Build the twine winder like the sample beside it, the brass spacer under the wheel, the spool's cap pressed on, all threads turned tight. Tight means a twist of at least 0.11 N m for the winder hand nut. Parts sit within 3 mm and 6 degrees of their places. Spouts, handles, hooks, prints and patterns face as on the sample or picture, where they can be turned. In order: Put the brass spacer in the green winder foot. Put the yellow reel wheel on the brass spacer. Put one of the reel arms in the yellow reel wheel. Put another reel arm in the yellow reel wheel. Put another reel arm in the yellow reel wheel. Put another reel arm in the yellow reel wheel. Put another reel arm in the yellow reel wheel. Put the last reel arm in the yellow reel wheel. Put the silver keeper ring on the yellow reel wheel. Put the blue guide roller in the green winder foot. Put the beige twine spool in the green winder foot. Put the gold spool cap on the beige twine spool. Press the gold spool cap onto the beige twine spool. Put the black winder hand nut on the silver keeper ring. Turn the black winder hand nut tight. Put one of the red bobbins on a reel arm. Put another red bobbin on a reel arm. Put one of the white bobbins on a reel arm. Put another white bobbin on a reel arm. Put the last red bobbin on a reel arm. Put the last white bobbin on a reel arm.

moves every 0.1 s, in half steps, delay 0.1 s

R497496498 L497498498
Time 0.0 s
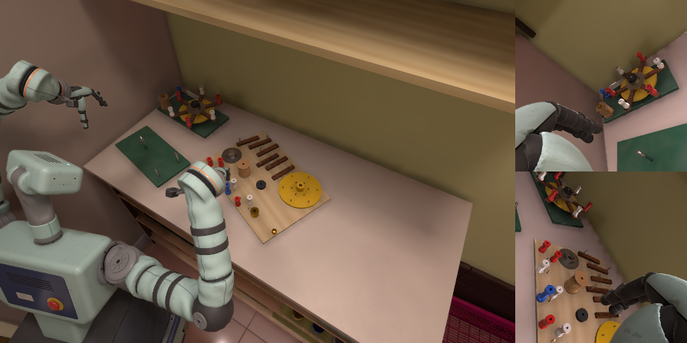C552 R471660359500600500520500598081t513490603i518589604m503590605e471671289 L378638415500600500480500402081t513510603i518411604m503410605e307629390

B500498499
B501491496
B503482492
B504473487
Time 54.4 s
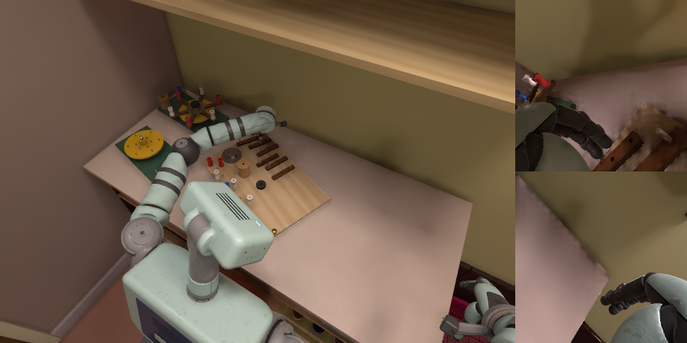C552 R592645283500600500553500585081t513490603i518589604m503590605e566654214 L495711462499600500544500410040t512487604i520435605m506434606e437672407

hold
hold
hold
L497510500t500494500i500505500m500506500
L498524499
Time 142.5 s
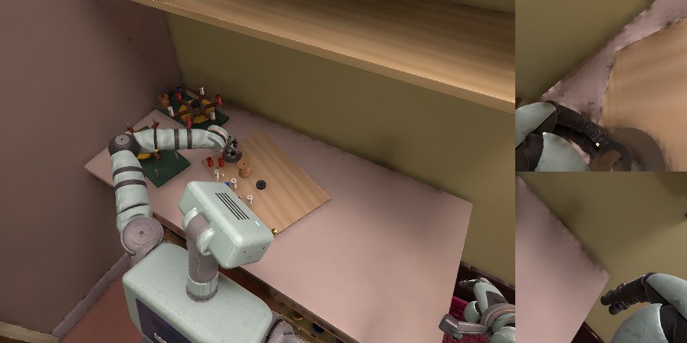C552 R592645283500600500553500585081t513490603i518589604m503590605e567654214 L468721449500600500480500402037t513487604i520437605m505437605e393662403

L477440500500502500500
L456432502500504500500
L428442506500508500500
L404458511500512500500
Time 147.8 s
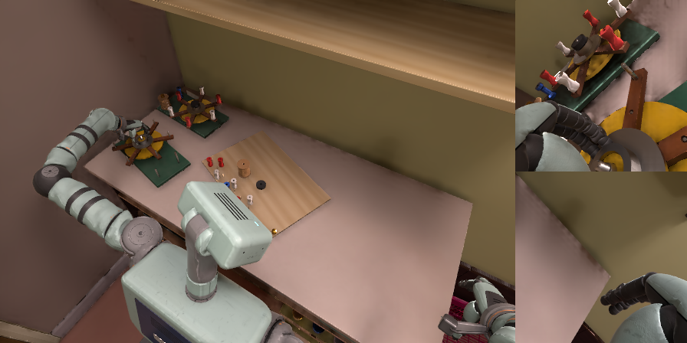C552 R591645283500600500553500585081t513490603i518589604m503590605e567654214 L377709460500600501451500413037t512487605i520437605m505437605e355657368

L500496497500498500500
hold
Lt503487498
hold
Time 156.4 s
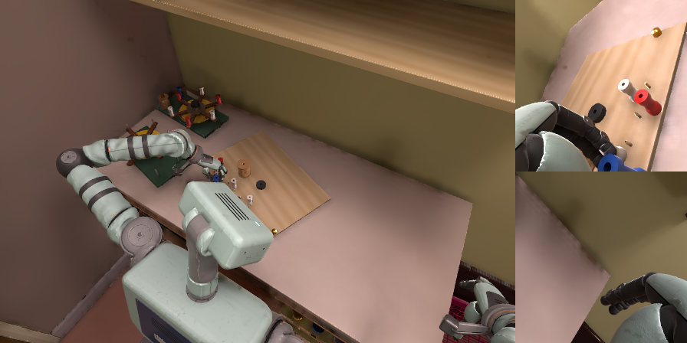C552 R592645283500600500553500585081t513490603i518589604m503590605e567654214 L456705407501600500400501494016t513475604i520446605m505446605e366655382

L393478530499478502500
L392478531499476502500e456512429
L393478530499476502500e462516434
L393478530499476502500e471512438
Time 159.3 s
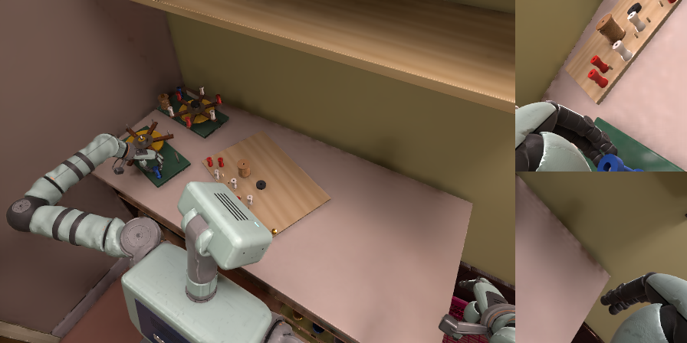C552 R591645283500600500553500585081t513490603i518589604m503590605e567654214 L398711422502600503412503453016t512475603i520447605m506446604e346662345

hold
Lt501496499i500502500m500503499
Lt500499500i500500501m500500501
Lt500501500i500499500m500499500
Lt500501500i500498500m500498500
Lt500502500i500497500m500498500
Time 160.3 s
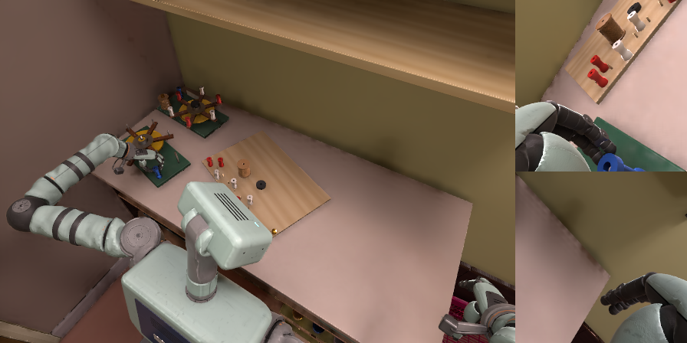C552 R591645283500600500553500585081t513490603i518589604m503590605e567654214 L398711422502600503412503453026t512480604i521442605m506441605e346662345

hold
Lt500508500
hold
hold
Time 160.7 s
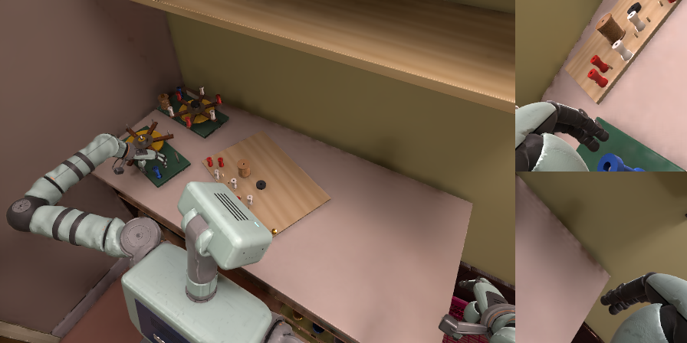C552 R591645283500600500553500585081t513490603i518589604m503590605e567654214 L398711422502600503412503453059t512496604i521425605m506425605e346662345

hold
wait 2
L501490498
L506476499e500502503
L526468499e503498512
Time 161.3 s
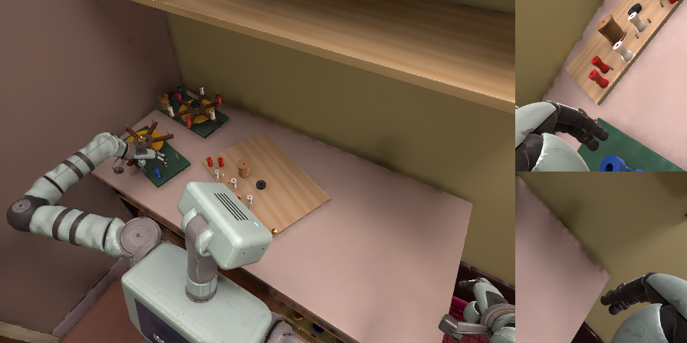C552 R591645283500600500553500585081t513490603i518589604m503590605e567654214 L399709422502600503412503453061t512497604i521424605m506424605e346662345

L553470500e508490529
L579478502
L598488503500500500500
L608496503499498502500
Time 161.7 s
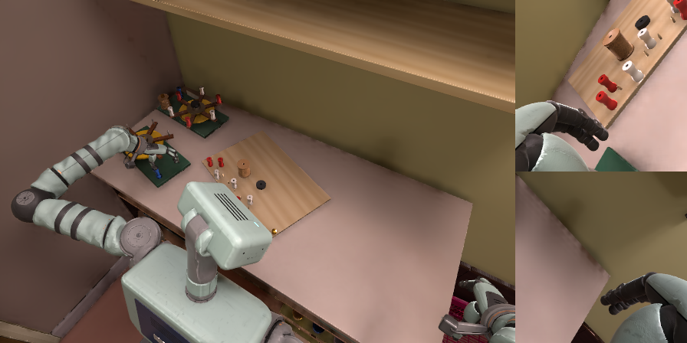C552 R591645283500600500553500585081t513490603i518589604m503590605e567654214 L412704422502600503412503453061t512497604i521424605m506424605e348660351

L610498503
L610498503
L610496503498500499500
L610496503
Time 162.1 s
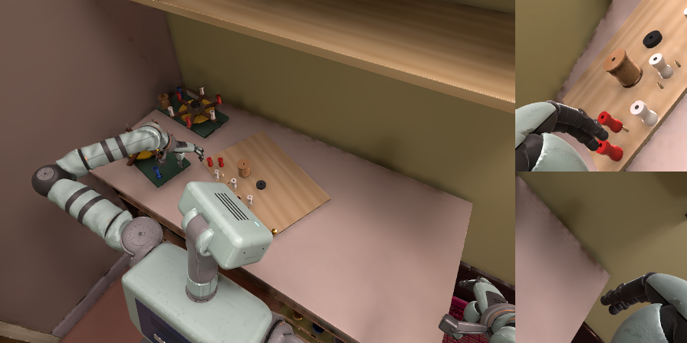C552 R591645283500600500553500585081t513490603i518589604m503590605e567654214 L437704424500600501412501452061t512497604i521424605m506424605e355656368

L610498503500500500500
L610498503
L610498503500500500500e585496574
L600498503
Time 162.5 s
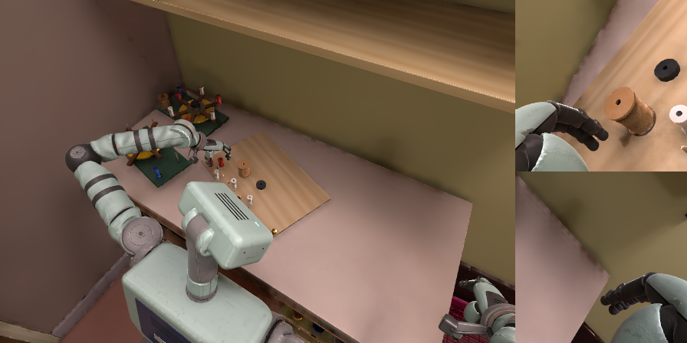C552 R591645283500600500553500585081t513490603i518589604m503590605e567654214 L462705425500600500412500452061t512497604i521424605m506424605e370656387

L585496504
L564496501
L542496501
L522496501
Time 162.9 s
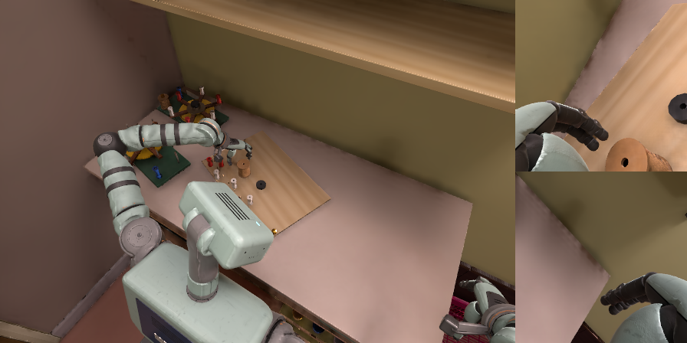C552 R592645283500600500553500585081t513490603i518589604m503590605e567654214 L480705426499600500412499452061t512497604i521424605m506424605e386655398

L507496500500500500500
hold
hold
L497508498501500498500
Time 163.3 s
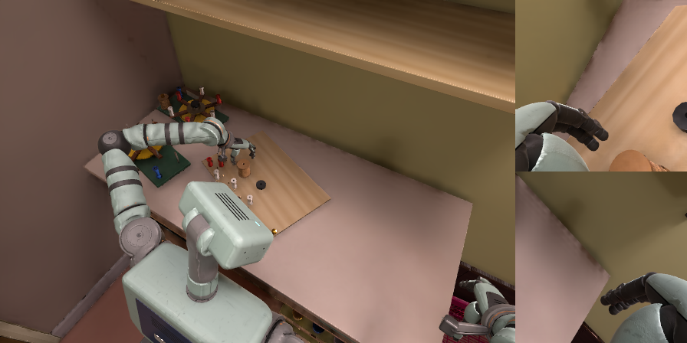C552 R592645283500600500553500585081t513490603i518589604m503590605e567654214 L482704426499600500412499452061t512497604i521424605m506424605e389655399

L497518498
L497528500
L497532500
L498526499
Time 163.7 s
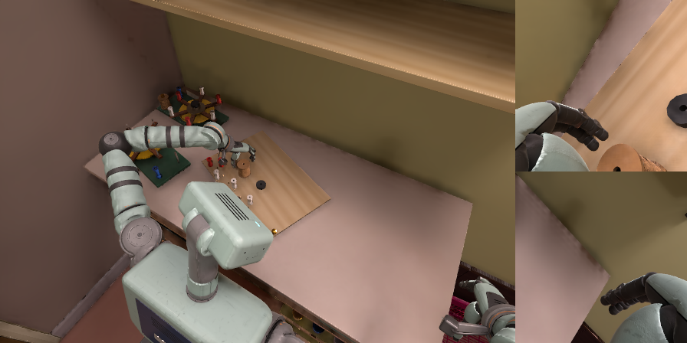C552 R592645283500600500553500585081t513490603i518589604m503590605e567654214 L482710426500600500412500452061t512497604i521424605m506424605e389657400

L498518499
hold
hold
hold
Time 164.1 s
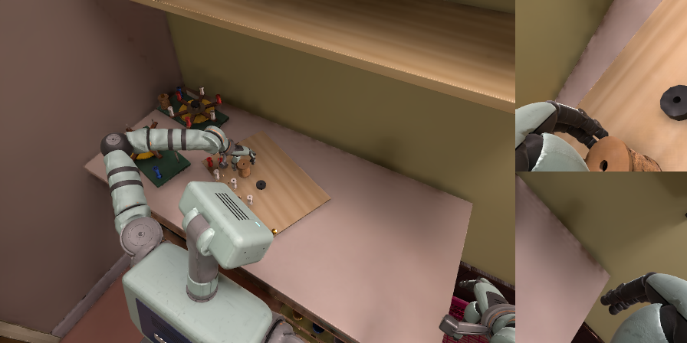C552 R592645283500600500553500585081t513490603i518589604m503590605e567654214 L482713426500600500412500452061t512497604i521424605m506424605e389658400

Lt500493500i499506500m499505500
hold
Lt500493500m500505500
Lt500494500i500505500m500505500
Lt500495500i500505500m500505500
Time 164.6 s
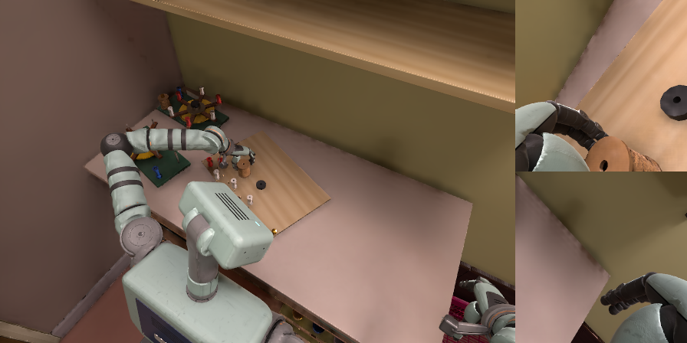C552 R592645283500600500553500585081t513490603i518589604m503590605e567654214 L482713426500600500412500452049t512491604i520430605m505429605e389658400

Li500505500m500505500
Lt500496500i500505500m500505500
Lt500501500i501500500m500505500
Lt501499500i500501500m500501500
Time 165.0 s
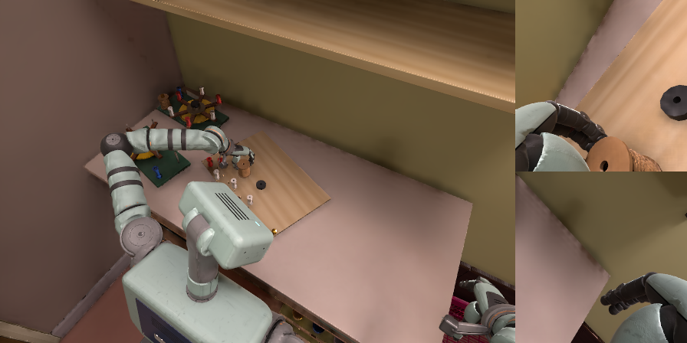C552 R592645283500600500553500585081t513490603i518589604m503590605e567654214 L482713426500600500412500452041t512488604i520434605m505434605e389658400

L497498498t501493500i500502500m500501500
Lt501488499i499505499m500503499
L498498499t501487498i499506499m500504498
Lt500487498i499507499m500506498
hold
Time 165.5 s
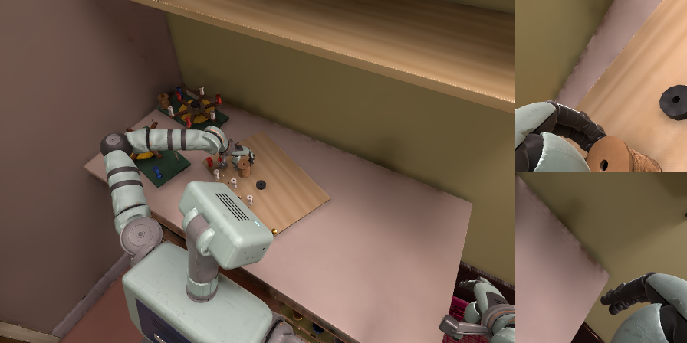C552 R591645283500600500553500585081t513490603i518589604m503590605e567654214 L482713426500600500412500452039t513486604i520435605m505435605e389658400

Li500508499
hold
hold
hold
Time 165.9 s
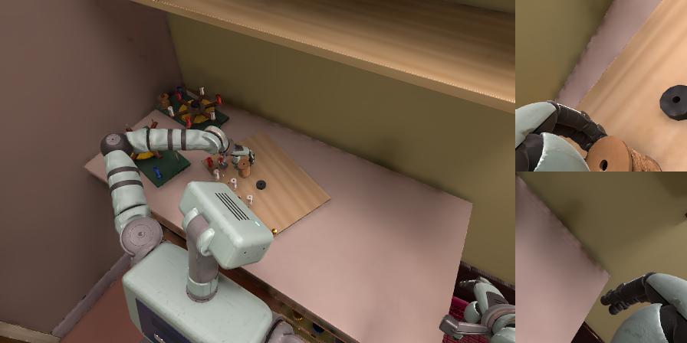C552 R592645283500600500553500585081t513490603i518589604m503590605e567654214 L482713426500600500412500452038t512486604i521435605m505435605e389658400

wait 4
L498496499
L498494499
L497484498
L496470499t502488498m500506499
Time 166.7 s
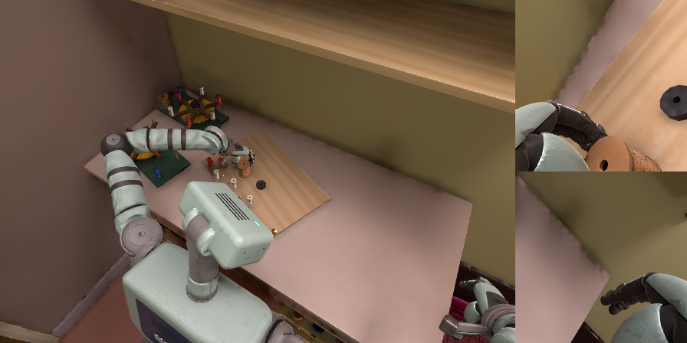C552 R592645283500600500553500585081t513490603i518589604m503590605e567654214 L482713426500600500412500452038t512486604i521435605m505435605e389658400

L480458503
L458450506500498500500
L432454511500494500500
L408462519500492500500
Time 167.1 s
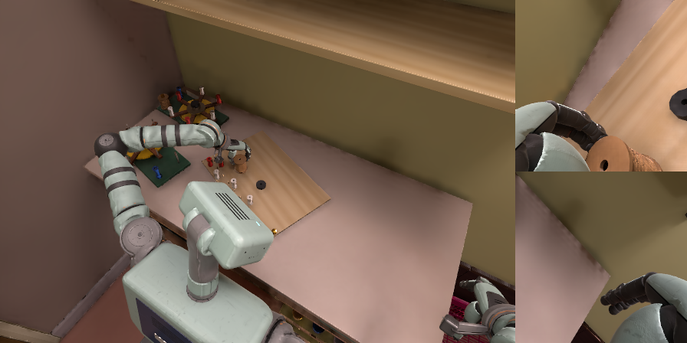C552 R592645283499600500553500585081t513490603i518589604m503590605e567654214 L477705427500600500413500451038t512486604i521435605m506435605e385656397

L394470521500492500500
L389476522500492500500
L390476523500492500500
L390476523500492500500
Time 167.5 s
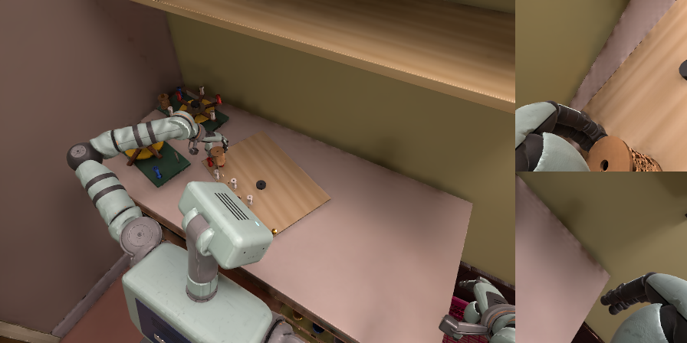C552 R591645283500600500553500585081t513490603i518589604m503590605e567654214 L455699431500600501416501446038t512486604i521435605m506435605e369655386

L390476523499492502500
L390476523499492502500
L400478520500492500500
L412482517500492500500e477510468
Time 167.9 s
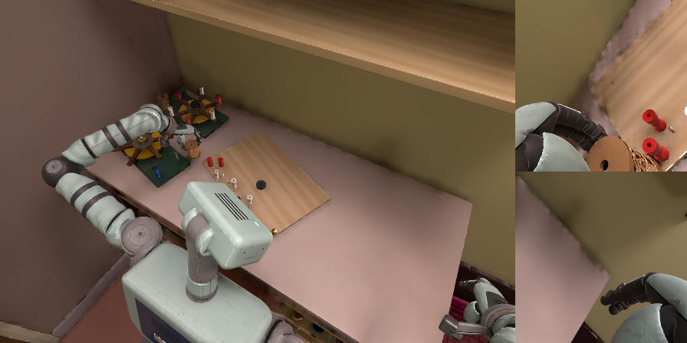C552 R591645283500600500553500585081t513490603i518589604m503590605e567654214 L431694436501600500419501441038t512486604i521435605m506435605e359655373

L433488512
L457496508500498503500
L478498503500498503500
L490498500
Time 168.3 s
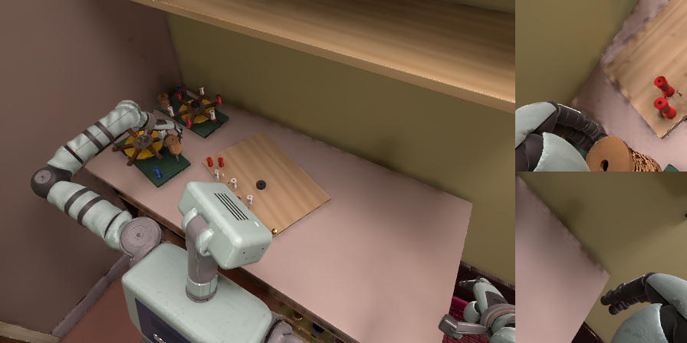C552 R591645283500600500553500585081t513490603i518589604m503590605e567654214 L416692439501600500421501438038t512486604i521435605m506435605e355657367

hold
hold
hold
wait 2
L502496497
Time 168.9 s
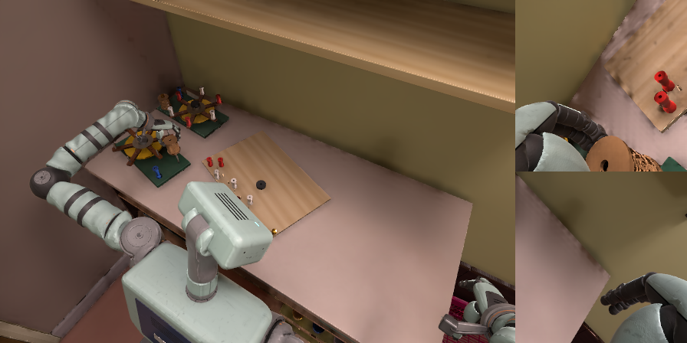C552 R591645283500600500553500585081t513490603i518589604m503590605e567654214 L415692439500600500422500438038t512486604i521435605m506435605e354657366

hold
hold
hold
L496506499
L496514499
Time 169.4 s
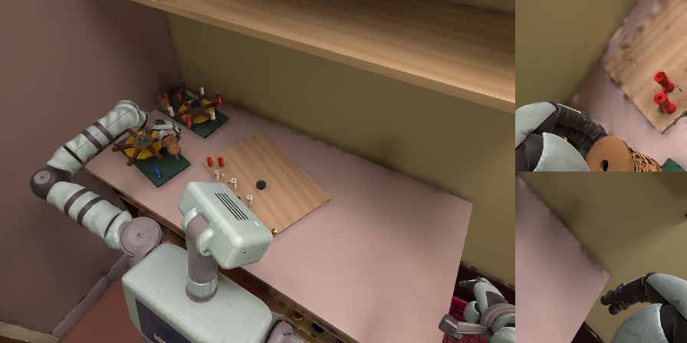C552 R591645283500600500553500585081t513490603i518589604m503590605e567654214 L415692439500600500422500438038t512486604i521435605m506435605e355657366

L498516499
L498520499
L498532499
L500546497
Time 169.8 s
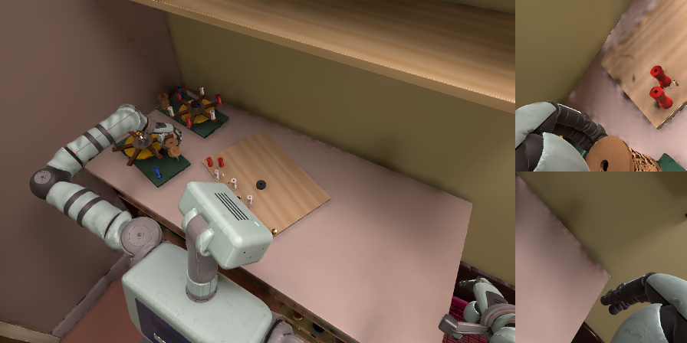C552 R591645283500600500553500585081t513490603i518589604m503590605e567654214 L415697439500600500422500438038t512486604i521435605m506435605e354657366

L500550497t503488498i498507499
L498548499
L498536499
L500520497
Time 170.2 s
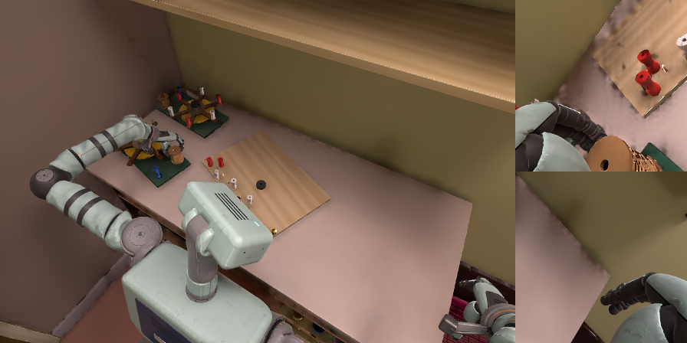C552 R591645283500600500553500585081t513490603i518589604m503590605e567654214 L415707439500600500422500438038t513486604i520435605m506435605e354657366

L500508497t500487498
hold
hold
hold
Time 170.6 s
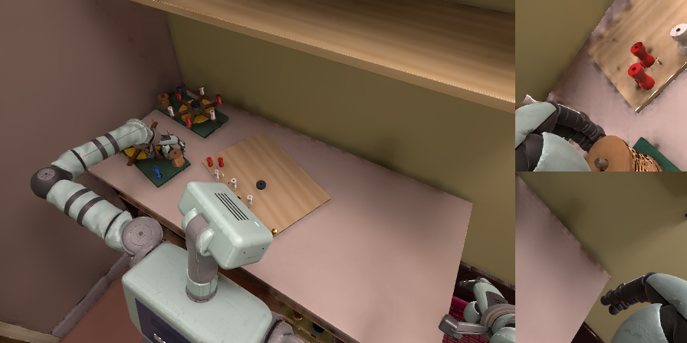C552 R591645283500600500553500585081t513490603i518589604m503590605e567654214 L415711439500600500422500438038t514486604i520435605m505436605e355657366

Lt500494499i500504500m500503500
L498498499t501500500i500500501m500501500
Lt500501500i500499500m500499500
Lt500501500i500498500m500498500
Lt500502500i500498500m500497500
Lt500503500i500497500m500497500
Lt500508500i500492500m500492500
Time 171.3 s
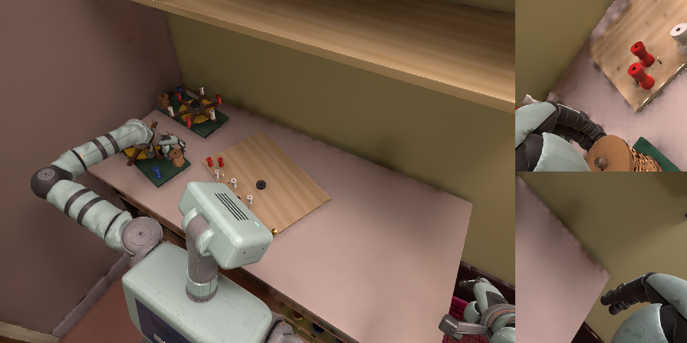C552 R591645283500600500553500585081t513490603i518589604m503590605e567654214 L415711439500600500422500438044t514489604i520432606m505433605e355657366

Lt499508500i500492500m500492500
Lm500493500
hold
hold
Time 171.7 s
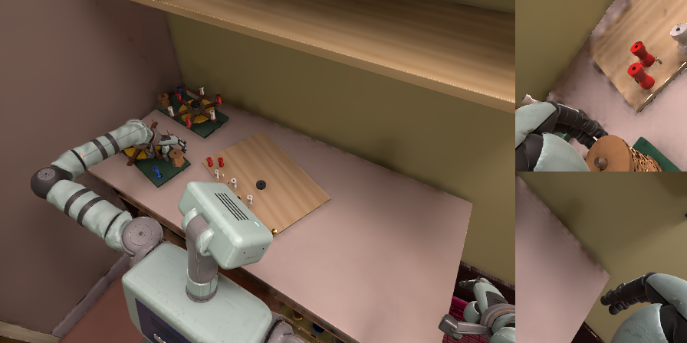C552 R591645283500600500553500585081t513490603i518589604m503590605e567654214 L415711439500600500422500438060t513497604i520424606m506424605e355657366

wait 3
L501488498
L502472497
L518460489500498500500
L545456474500496500500
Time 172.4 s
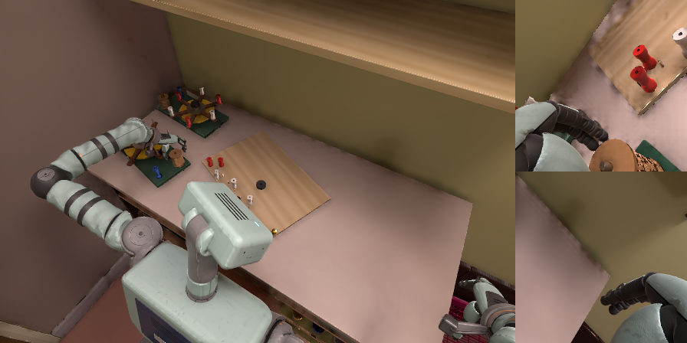C552 R591645283500600500553500585081t513490603i518589604m503590605e567654214 L415710439500600500422500438061t513497604i520424606m506424605e355657366

L571464458500492500500
L591482448500490500500
L603494442498492499500
L604498441500492497500
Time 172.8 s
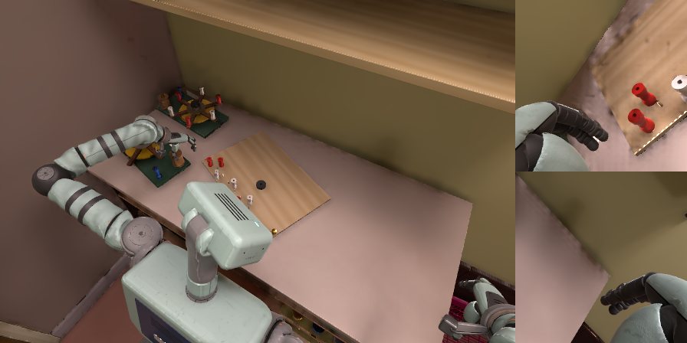C552 R591645283500600500553500585081t513490603i518589604m503590605e567654214 L430702431499600501425500433061t513497604i520424606m506424605e356655369

L604500438501490498500
L601500436498488499500
L599498432498490499500e567494570
L597498428500490497500e581488568
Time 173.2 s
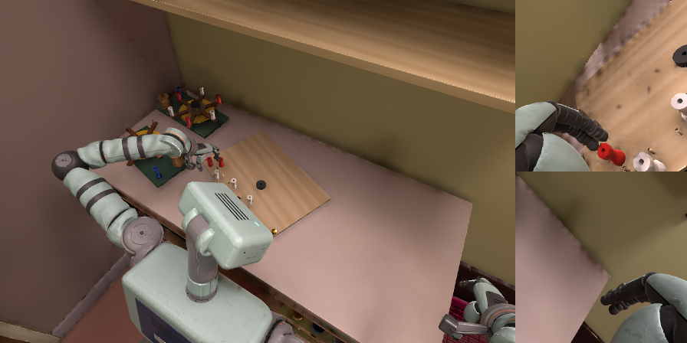C552 R591645283500600500553500585081t513490603i518589604m503590605e567654214 L454703418499600500431500428061t513497604i520424606m506424605e366655382

L592498424500490497500
L588500419498490499500
L585498414498490499500
L580498410498490499500
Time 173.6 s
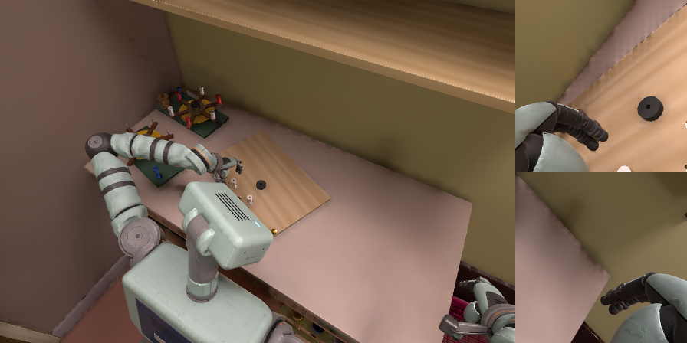C552 R591645283500600500553500585081t513490603i518589604m503590605e567654214 L473703404500600501435500424061t513497604i520424606m506424605e386652397

L577498408498490499500
L574500405498490499500
L572500404500490497500
L572502407500490497500
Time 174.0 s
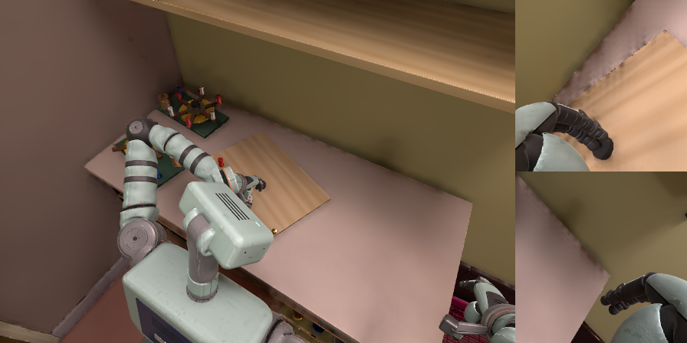C552 R592645283500600500553500585081t513490603i518589604m503590605e567654214 L493703382499600500442500419061t513497604i520424606m506424605e417644402

L562516417498492499500
L546536435498494499500
L527544460498496499500
L510538483
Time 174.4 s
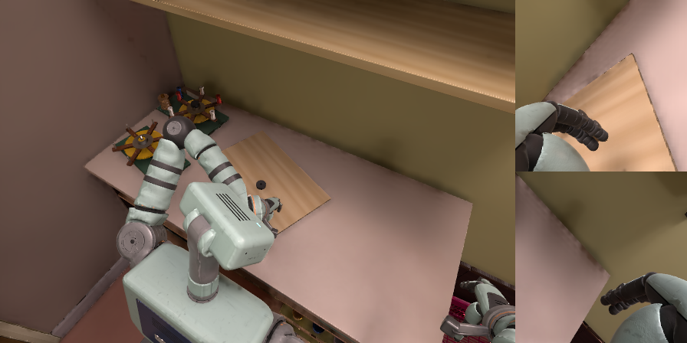C552 R592646283500600500553500585081t513490603i518589604m503590605e567654214 L508708364500600501448500415061t513497604i520424606m506424605e445638394

L501524496
hold
hold
hold
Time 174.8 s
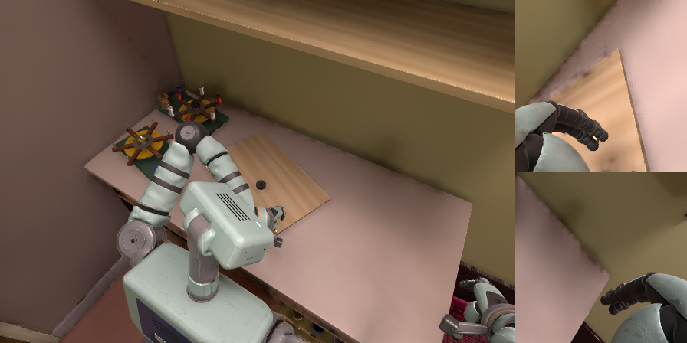C552 R592645283500600500553500585081t513490603i518589604m503590605e567654214 L510714362500600500448500414061t513497604i520424606m506424605e451641393

hold
hold
L496498502
hold
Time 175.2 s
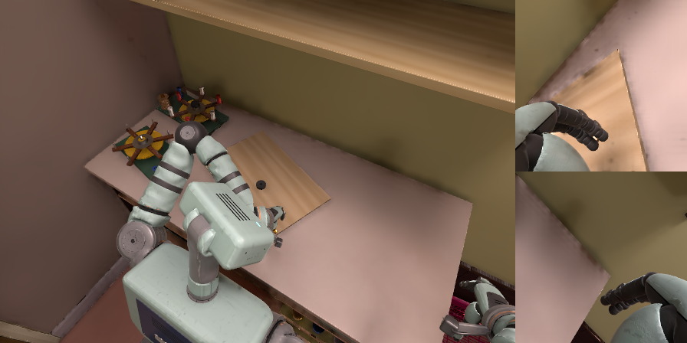C552 R592645283500600500553500585081t513490603i518589604m503590605e567654214 L510714362500600500448500415061t513497604i520424606m506424605e451641393

L496496499
hold
hold
Lt500496500i500501500m500503500
Lt500491500i500507500m500508500
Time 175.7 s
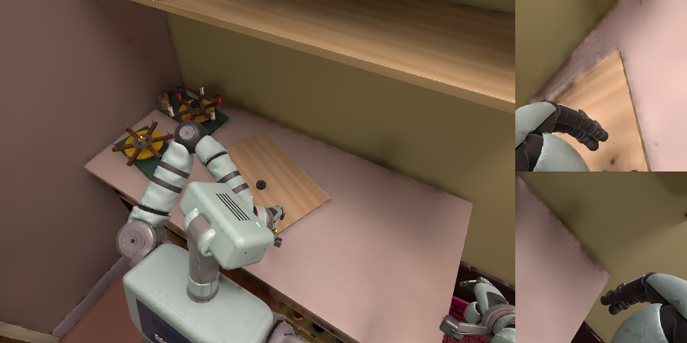C552 R592645283500600500553500585081t513490603i518589604m503590605e567654214 L509714362500600500448500415061t513497604i520424606m506424605e450641393

Lt500487500i500510500m500512500
Lt500488500i500510500m500512500
Lt500496500i500510500m500505500
Lt500497500i500505500m500505500
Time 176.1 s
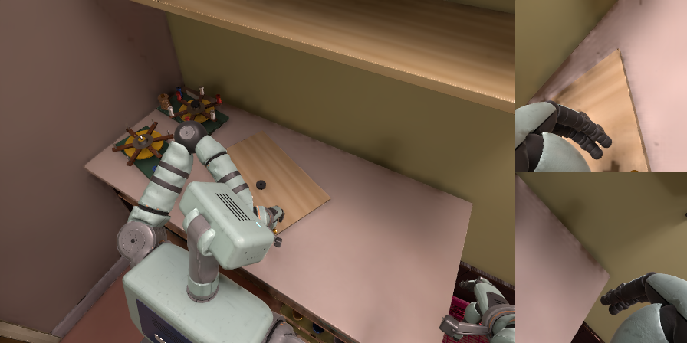C552 R592645283500600500553500585081t513490603i518589604m503590605e567654214 L509714362500600500448500415037t513485605i520434606m505436605e450641393

Lt500497500i500504500
Lt500498500m500502500
Lt500494499i500505499m500503499
Lt500499500i500502500m500501500
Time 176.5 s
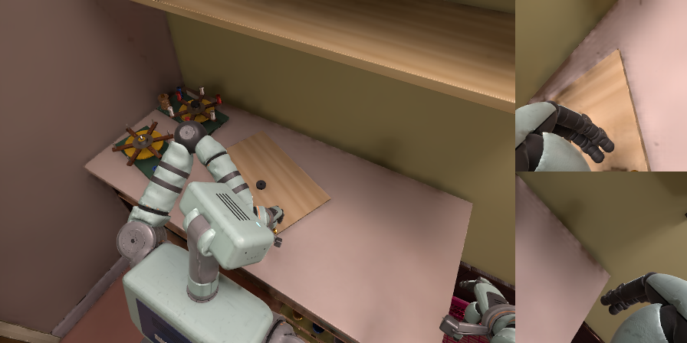C552 R592645283500600500553500585081t513490603i518589604m503590605e567654214 L509714362500600500448500415030t513482605i520439606m505439605e450641393

Li500500499
Li500498500
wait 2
L497500500
L498508499
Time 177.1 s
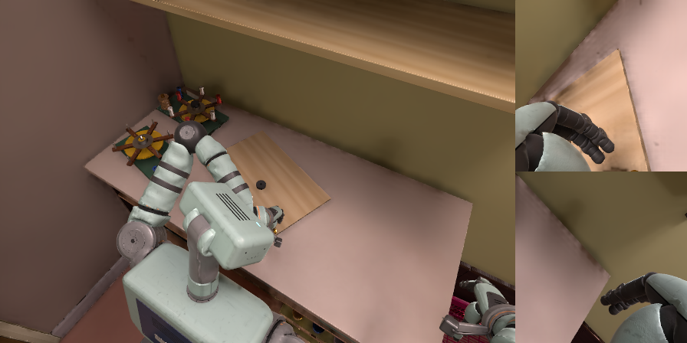C552 R592645283500600500553500585081t513490603i518589604m503590605e567654214 L509714362500600500448500415029t513481605i520440605m505440605e450641393

L497516498
L497526498
L497534498
L497528498
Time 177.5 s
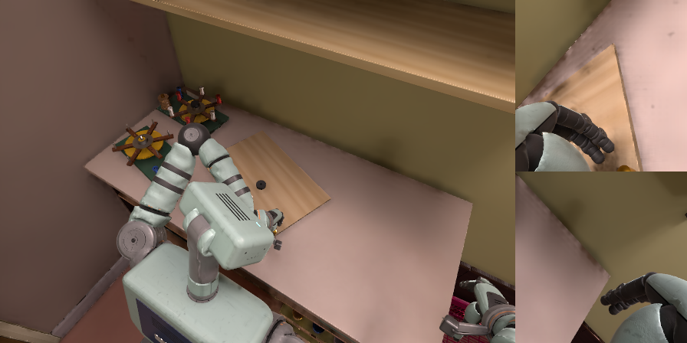C552 R592645283500600500553500585081t513490603i518589604m503590605e567654214 L509719362500600500448500415029t513481605i520440605m505440605e452644393

L498518499
hold
L496500499
hold
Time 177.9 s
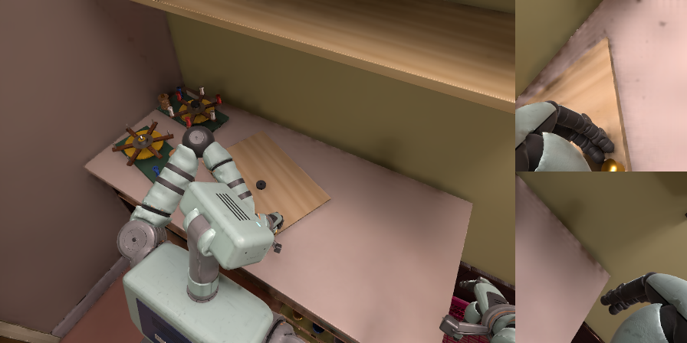C552 R592645283500600500553500585081t513490603i518589604m503590605e567654214 L509723362500600500448500415029t513481605i520440605m505440605e454647394

hold
Lt500497500i500502500m500503500
Lt500495500i500505500m500505500
Lt500495500m500505500
Lt500495500i500505500m500505500
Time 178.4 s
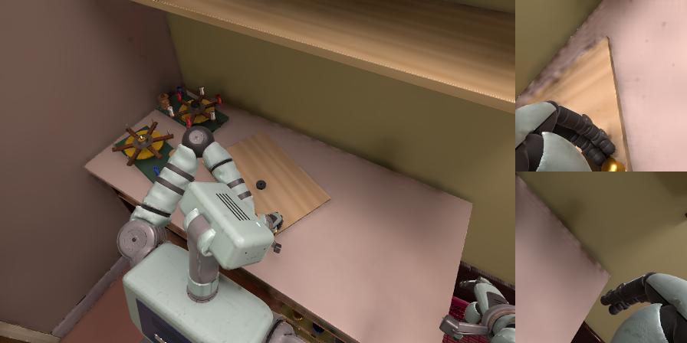C552 R592645283500600500553500585081t513490603i518589604m503590605e567654214 L509723362500600500448500415022t513478605i520443605m505443605e454647394

Lt500496500i500505500m500505500
Lt500496500i500505500m500505500
Lt500496500i500505500m500505500
Lt499500500i500505500m500501500
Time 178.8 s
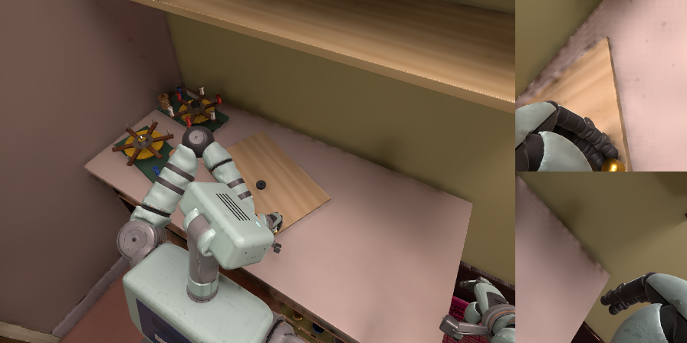C552 R592645283500600500553500585081t513490603i518589604m503590605e567654214 L509723362500600500448500415013t513474605i520448605m505449606e454647394

Lt500496499i500501500m500502499
Lt500491497i499502499m500503498
Lt501487496i499503498m500504498
hold
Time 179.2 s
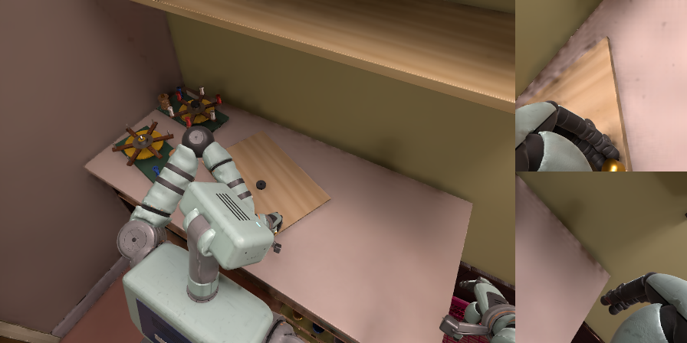C552 R592645283500600500553500585081t513490603i518589604m503590605e567654214 L509723362500600500448500415011t513473604i520449606m506449605e454647394

Li499506498m499506498
hold
hold
hold
